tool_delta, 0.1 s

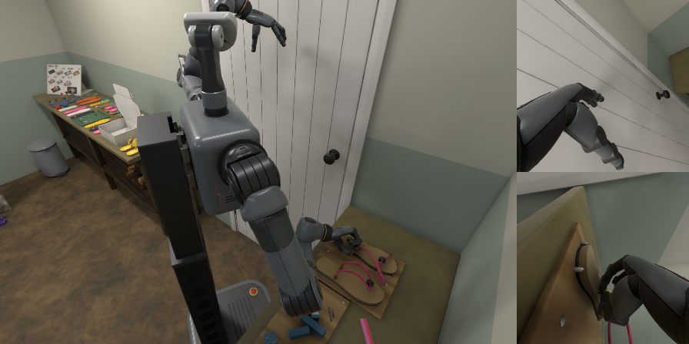R 345 823 630, 61 65 -46, 76 -30 58, 0, tips 14 37 108, 25 55 110, 6 45 64, -14 43 57. L 33 189 1116, 18 95 27, -98 19 2, 96, tips 17 13 122, 29 -106 123, 6 -107 125, -18 -107 121. Base. Camera 848, -2 58 81, 100 3 0

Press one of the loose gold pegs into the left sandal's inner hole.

R503498497500500500500t504507497i499490494m500500500r500500500 L500500500 B500500500
